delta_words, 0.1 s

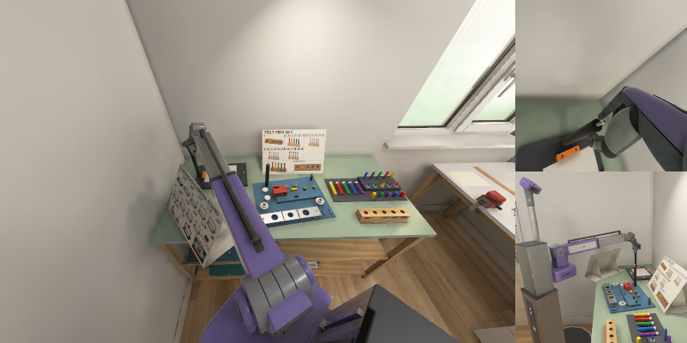R -391 642 828, 0 100 0, -75 0 66, 12, tips 15 26 122, 15 70 123, 6 36 86, -9 32 79, -18 32 70. Base. Head -49 44. Camera 1667, 0 69 72, 100 0 0

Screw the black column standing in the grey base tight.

R up 25 near 1 tipaway 0 open 4t499497500i500503500m500500500r500500499l500500501 B500500500
